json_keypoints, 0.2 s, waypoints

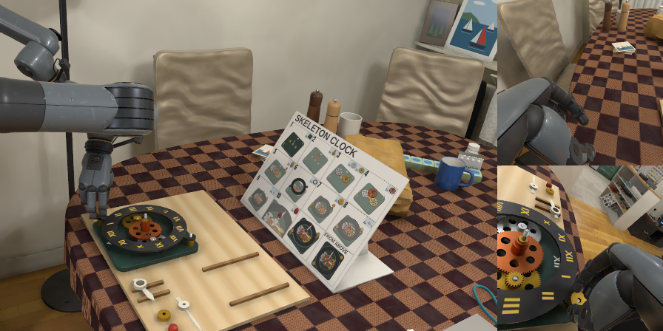R 401 -100 65, 1 -2 -100, -60 -80 1, 15, tips 17 31 123, 25 62 124, 6 63 125, -14 43 56. L 496 167 175, 18 -51 -84, -87 -48 11, 13, tips 16 -26 123, 25 -67 125, 6 -43 74, -13 -40 67. Base. Camera -12 -1092 736, 59 68 -44, 79 -61 11
{"right": {"points": [400.1, -97.1, 185.3, 412.0, -85.7, 65.1, 390.7, -113.8, 65.5], "thumb": [17.0, 30.7, 122.9], "index": [24.9, 61.9, 124.5], "middle": [5.6, 63.0, 124.7], "ring": [-13.5, 42.7, 56.4]}, "left": {"points": [475.0, 227.9, 276.4, 482.0, 159.1, 176.9, 510.6, 175.0, 173.4], "thumb": [16.3, -25.6, 123.4], "index": [25.3, -66.9, 125.0], "middle": [5.6, -43.3, 74.4], "ring": [-13.1, -40.3, 66.7]}, "base": [0.0, 0.0, 0.000]}

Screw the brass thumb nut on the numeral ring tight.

{"right": {"points": [399.0, -95.5, 186.1, 408.4, -81.2, 66.0, 393.2, -114.5, 66.4], "thumb": [16.9, 30.1, 122.8], "index": [24.8, 62.4, 124.2], "middle": [5.6, 63.6, 124.5], "ring": [-13.6, 41.7, 57.4]}, "left": {"points": [474.6, 228.4, 276.4, 481.3, 159.4, 177.0, 510.5, 175.6, 173.5], "thumb": [16.4, -25.5, 123.5], "index": [24.7, -67.0, 125.0], "middle": [5.6, -43.3, 74.5], "ring": [-13.1, -40.3, 66.8]}, "base": [-0.1, 0.0, 0.000]}
